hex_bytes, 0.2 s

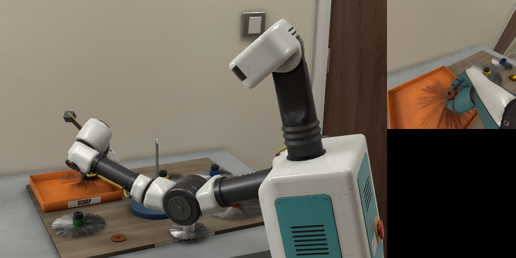R -292 629 1621, -45 85 28, 52 0 86, 13, tips 16 27 124, 15 65 125, 7 45 63, -10 43 56, -22 42 51. Base. Camera 1468, 0 29 96, 100 0 0

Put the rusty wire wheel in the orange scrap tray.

8CD7AB8BF800800800FFF800800800800800800800800800800800800800800800800800800
